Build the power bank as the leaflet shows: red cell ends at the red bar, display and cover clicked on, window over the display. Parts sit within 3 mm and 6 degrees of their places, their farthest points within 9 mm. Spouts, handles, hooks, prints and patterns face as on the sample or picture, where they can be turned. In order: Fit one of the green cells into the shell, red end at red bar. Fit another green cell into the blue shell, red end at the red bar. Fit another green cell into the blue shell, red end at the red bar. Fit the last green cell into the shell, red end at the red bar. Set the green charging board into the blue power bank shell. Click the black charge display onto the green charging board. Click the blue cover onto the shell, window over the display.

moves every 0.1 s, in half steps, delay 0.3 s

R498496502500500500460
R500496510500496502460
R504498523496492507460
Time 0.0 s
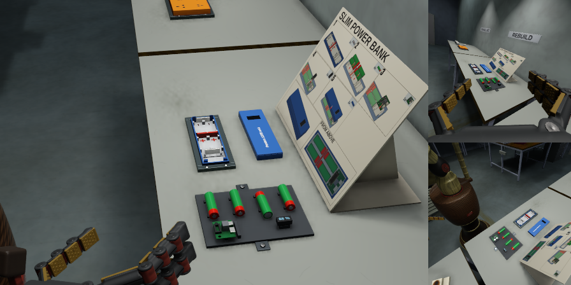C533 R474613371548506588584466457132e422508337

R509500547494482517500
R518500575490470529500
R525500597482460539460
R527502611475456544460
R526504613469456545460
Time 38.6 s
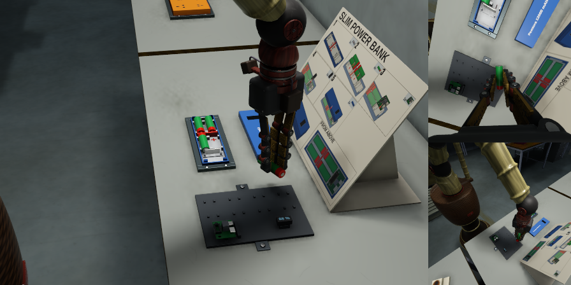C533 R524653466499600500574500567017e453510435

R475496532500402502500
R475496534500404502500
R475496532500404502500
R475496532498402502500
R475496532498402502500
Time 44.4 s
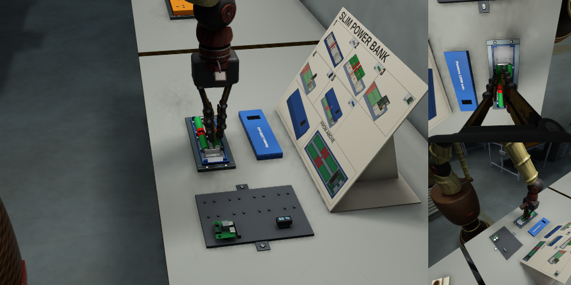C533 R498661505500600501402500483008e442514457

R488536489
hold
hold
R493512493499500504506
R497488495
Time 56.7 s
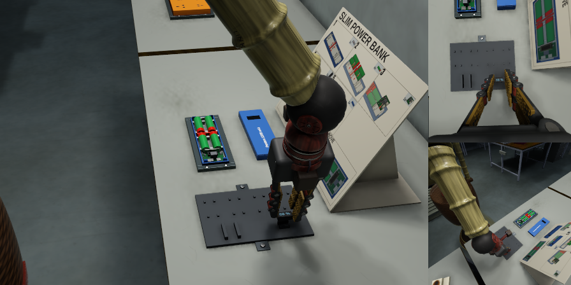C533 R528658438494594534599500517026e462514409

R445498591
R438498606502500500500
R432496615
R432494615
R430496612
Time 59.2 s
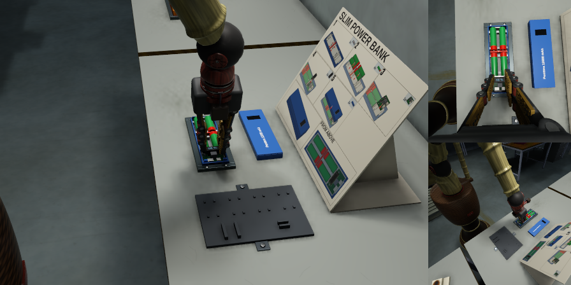C533 R496662494494594533599500517026e446510440

hold
R499496496
hold
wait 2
R496500497500500500490
R495506495
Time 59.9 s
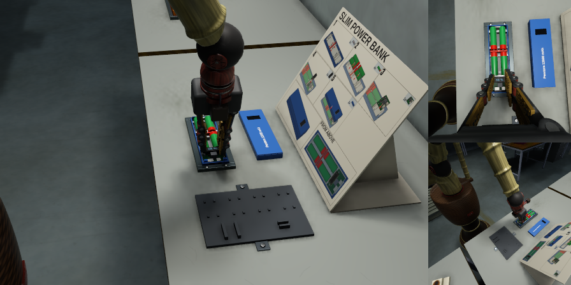C533 R496662494494594534599500517026e446510440

R495510495
R493516493
R491520492
R490526490
hold
hold
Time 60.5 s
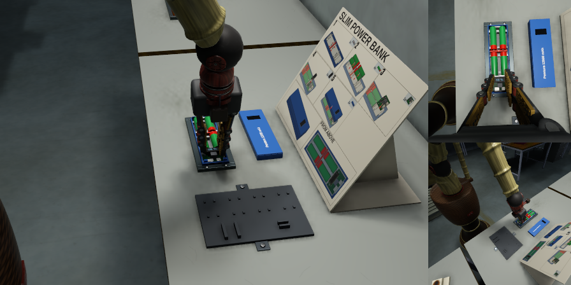C533 R496662494495594534599499517026e446510440

R493512494
R496498497498500502510
R496494497498500502506
R496494497500500500500
hold
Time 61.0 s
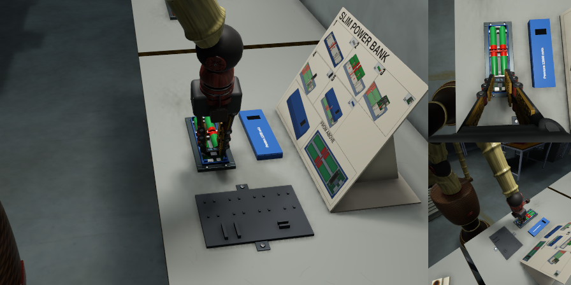C533 R496662494494594534599500517026e446510440

hold
R498496498
R498496498
R500484498
R500468498
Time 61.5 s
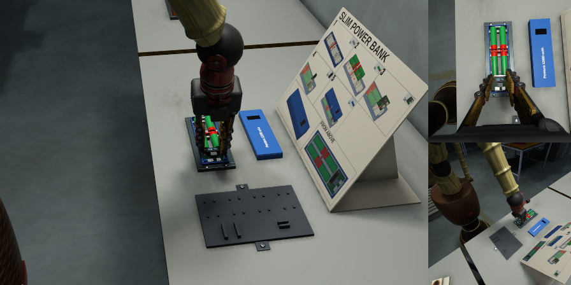C533 R496662494494594534599500517033e446510440

R507454505
R518452514496500499540
R538466532482500498540
R556484548464500495540
R569500561455500493540
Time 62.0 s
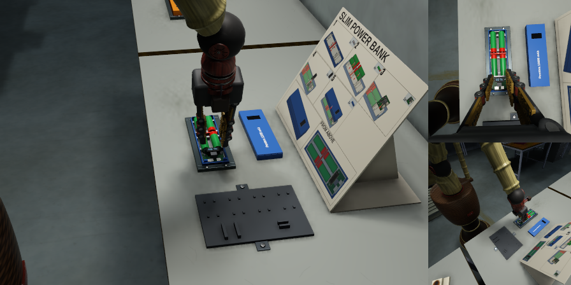C533 R497656495494594534599500517032e444507439

R577506564455500491538
R574516560469500492500
R565522552
R548526536
R532522523
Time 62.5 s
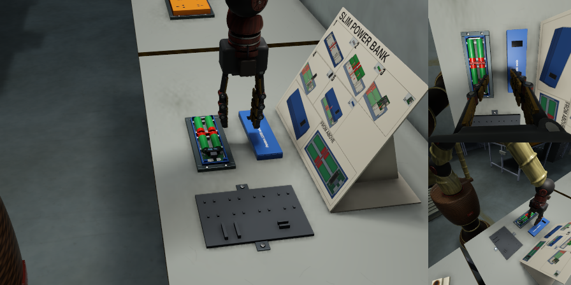C533 R511654507497600506598501517055e447515454

R514512511
hold
R498496500
hold
R498498498500500500494
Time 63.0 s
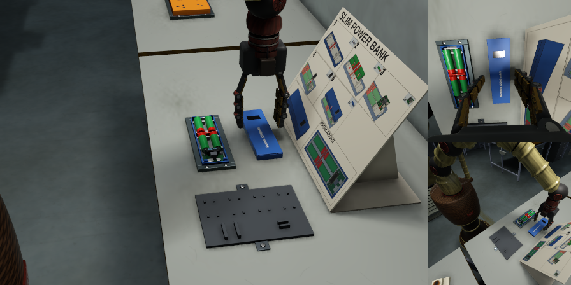C533 R523660516499600500598501517076e453529462

R500502498
R501508496
R501516496
R499522496
R498520498
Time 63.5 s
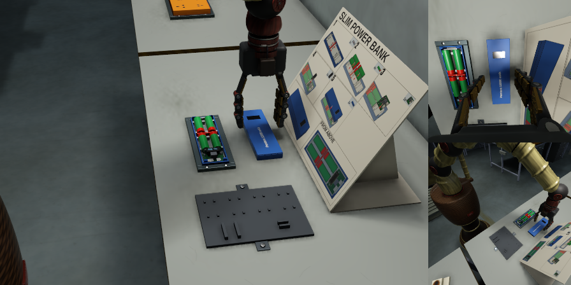C533 R523660516500600500598500517076e453529462

R498514498500500498480
R498506498
R498502498
R498498498
hold
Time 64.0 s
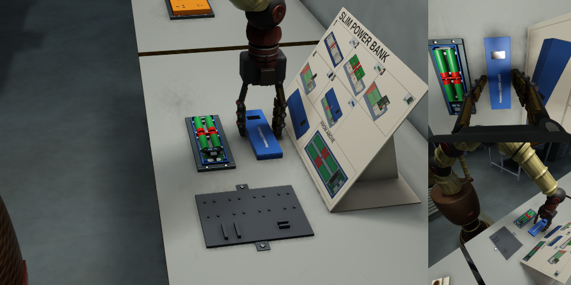C533 R523666516500600500598500517064e455533463

hold
R498482498500500500492
R495466497
R483446493
R468440487500498500500
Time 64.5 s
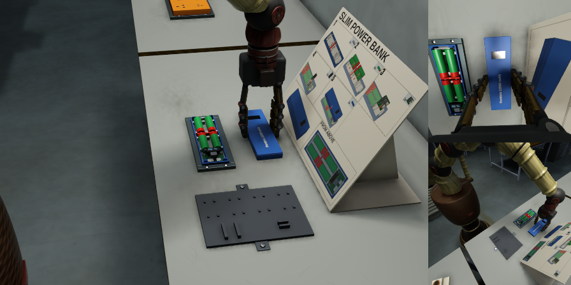C533 R523666516500600500598500517056e455533463

R460446486500488500500
R460460488500474502500
R469480490498446502500
R481490492498420500500
R487496493498406500500
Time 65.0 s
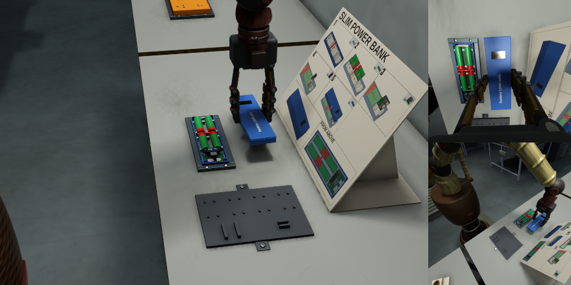C533 R517654514501600500597499523056e450522460

R487494493500404500500
R485492493500404500500
R485492493500404500500
R485496493498402500500
R487496493498402498500
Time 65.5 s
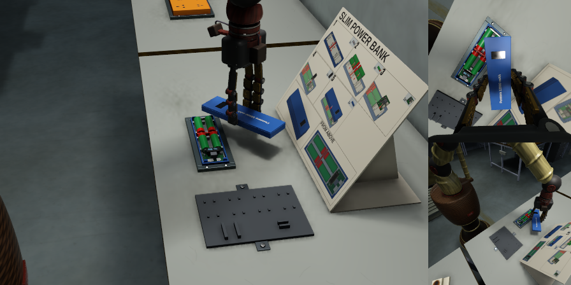C533 R512653513500600500557500582056e447518459

R487496495500404498500
R487494495500404500500
R487494493498402500500
R487494493498402500500
R485494495500402498500
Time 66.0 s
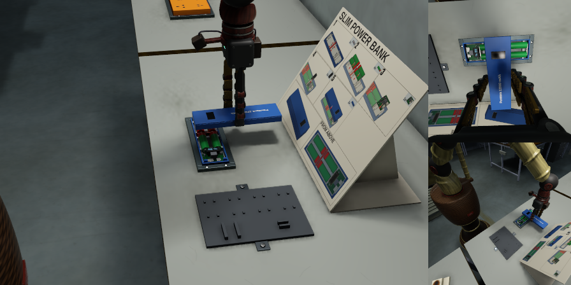C533 R509652512500600500476500597056e445516458

R485494495500404500500
R485494493500404500500
R487496493500404500500
R483500493500410498500
R481502492500422498500
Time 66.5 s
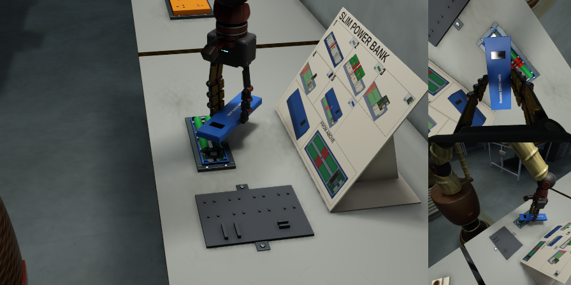C533 R506652511500600500410500544056e443514458

R479512494500452498500
R481522494500480500500
R487520493
R495506495
hold
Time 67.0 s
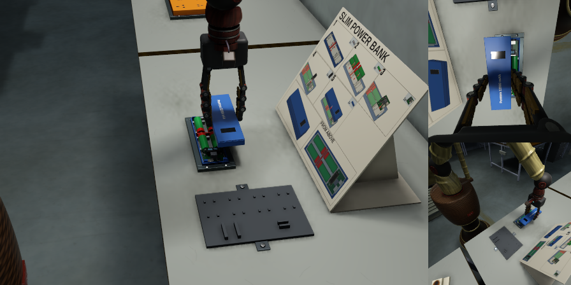C533 R502654510500600500401500483056e441513457

hold
R498496498
hold
R493498496
R485500495
R475502493498500500500
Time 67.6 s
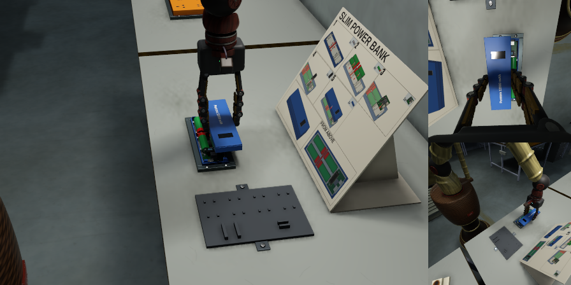C533 R501656509500600500401500483056e442514458

R469504492
R473508493
R479510494500502500500
R489512496
R495514497
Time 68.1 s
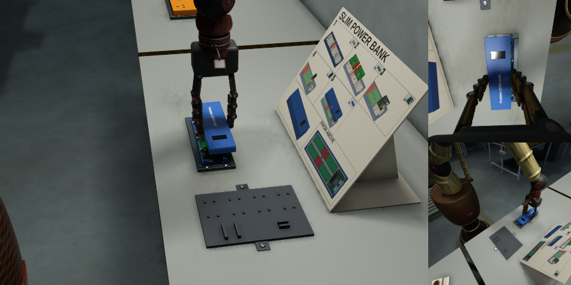C533 R497657509500600499401500483056e440513458

R498512498
R498510498
R498508498
R497510495
R495514493500500498500
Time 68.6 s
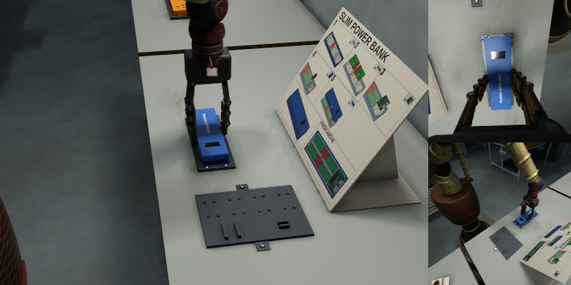C533 R494661508500600499401499484056e440514459

R493520493
R492524490
R490530490
hold
hold
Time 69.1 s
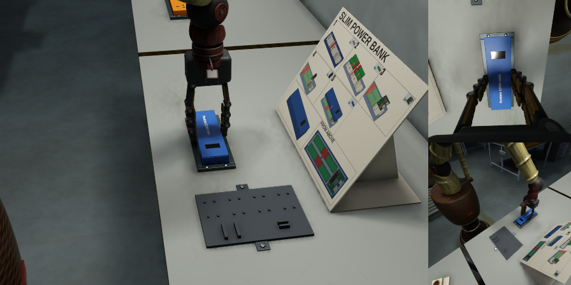C533 R494662508499600499401499483056e440515460

R490534488
R488538487
hold
hold
R493518493
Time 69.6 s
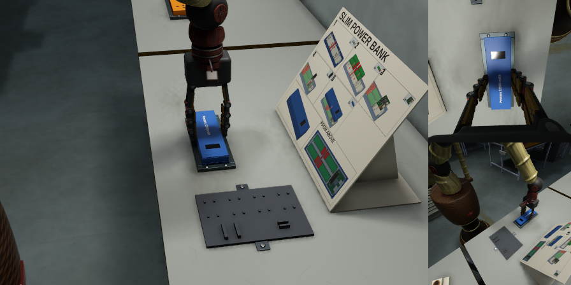C533 R494663508500600500401500483056e441515460

R496502497498500500511
R498498498
hold
R498496498498502500500
hold
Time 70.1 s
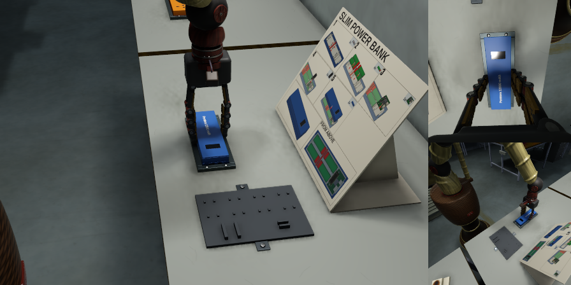C533 R494663508500600500401500483056e440515460

hold
hold
hold
R498494498
R498484498
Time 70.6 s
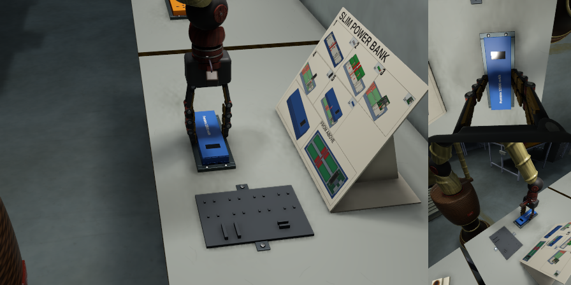C533 R494663508500600499401500484060e440515460

R499468496
R499450496
R498440491
R499434485
R503430476502500500523
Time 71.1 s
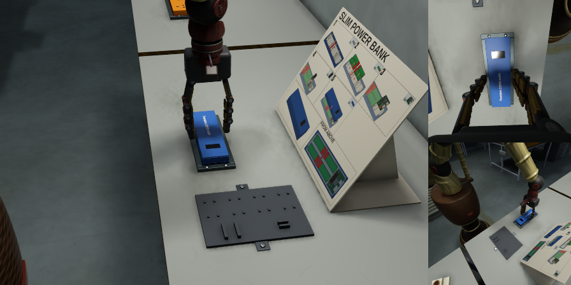C533 R494659508500600499401500484067e439513459

R505426464
R505426454
R506440460
R504460472
R501480486
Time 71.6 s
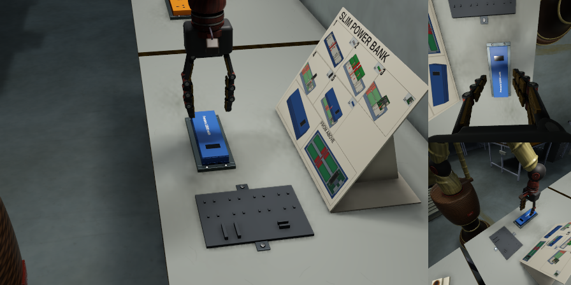C533 R495644504500600500401500484067e434503452

hold
hold
hold
Re512504511
hold
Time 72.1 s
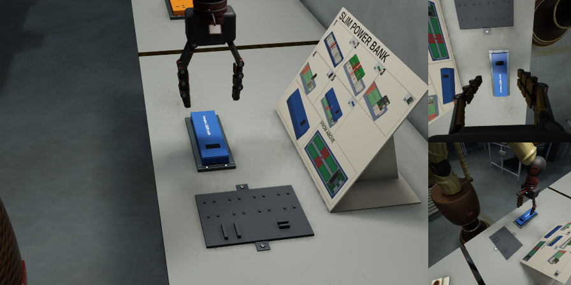C533 R496635498500600500401500484090e432498446

hold
hold
hold
hold
hold
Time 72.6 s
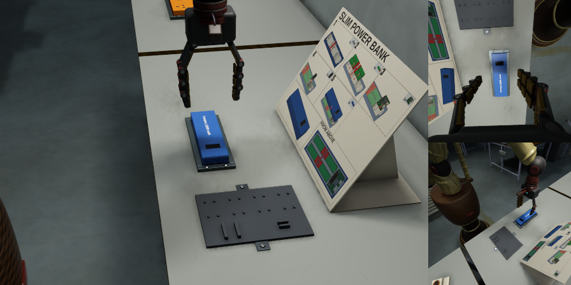C533 R496635498500600500401500484090e432497446

hold
hold
hold
hold
hold
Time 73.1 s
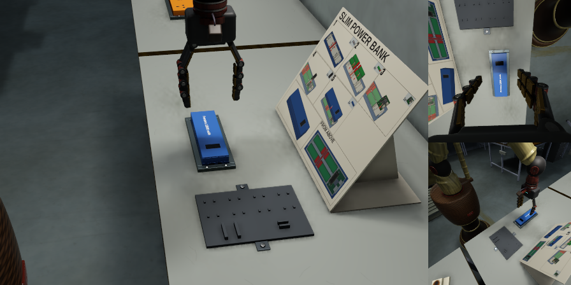C533 R496635498500600500401500484090e432497446

done
